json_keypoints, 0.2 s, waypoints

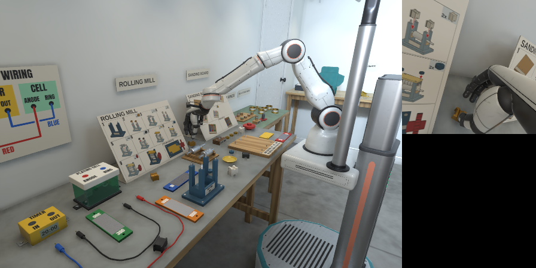R 664 328 70, 11 7 -99, 92 -38 7, 38, tips 21 37 177, 34 96 178, 9 96 178, -14 57 94, -30 56 85. Base. Camera -262 1239 527, 64 -69 -33, -73 -68 0
{"arm": {"points": [650.6, 319.1, 188.7, 636.9, 338.8, 67.6, 690.3, 316.9, 71.8], "thumb": [21.3, 36.8, 176.5], "index": [34.1, 96.2, 178.1], "middle": [8.6, 95.8, 177.5], "ring": [-14.1, 57.2, 94.0], "little": [-30.3, 55.5, 84.9]}, "base": [0.0, 0.0, 0.000]}

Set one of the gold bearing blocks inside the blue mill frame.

{"arm": {"points": [647.5, 319.0, 178.0, 633.7, 338.7, 56.9, 687.3, 316.5, 61.1], "thumb": [21.2, 36.4, 176.2], "index": [34.0, 96.0, 177.7], "middle": [8.6, 96.0, 177.6], "ring": [-14.1, 57.2, 94.1], "little": [-29.7, 55.3, 85.0]}, "base": [0.1, -0.2, 0.000]}
